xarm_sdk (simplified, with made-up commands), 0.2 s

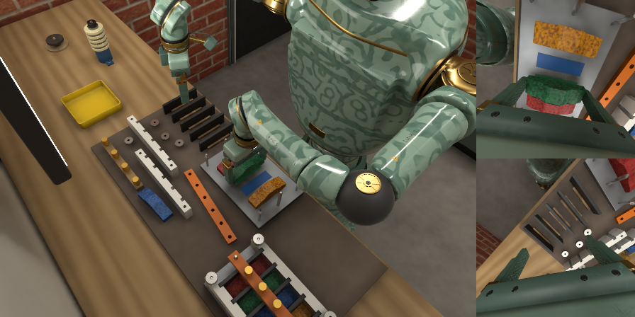R 397 -298 954, 0 1 -100, 51 86 0, 110. L 402 -28 858, 0 0 -100, 100 -1 0, 105. Base. Camera 737 325 1597, -37 -43 -82, -76 65 1
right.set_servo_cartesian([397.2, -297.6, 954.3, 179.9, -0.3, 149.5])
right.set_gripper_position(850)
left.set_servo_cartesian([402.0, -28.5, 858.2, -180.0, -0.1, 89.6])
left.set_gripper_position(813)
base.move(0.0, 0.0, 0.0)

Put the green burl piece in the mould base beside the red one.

right.set_servo_cartesian([397.3, -297.5, 954.3, 179.9, -0.4, 149.5])
left.set_servo_cartesian([401.5, -27.6, 850.7, -180.0, -0.1, 89.6])
left.set_gripper_position(767)
base.move(-0.1, 0.0, 0.0)
